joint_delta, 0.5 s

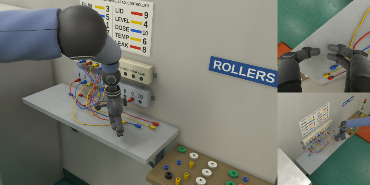R joints 98 43 -119 92 -64 -2 79, 838 -367 26, 11 -6 -99, 52 86 1, 19, tips 0 -21 158, 15 20 160, -15 20 160. Torso joints 727. Base. Camera 163 -1105 697, 66 61 -43, 70 -72 5

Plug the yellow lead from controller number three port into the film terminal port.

R489419502407505535497501t500499500i500500500m500500500 T494 B500500500
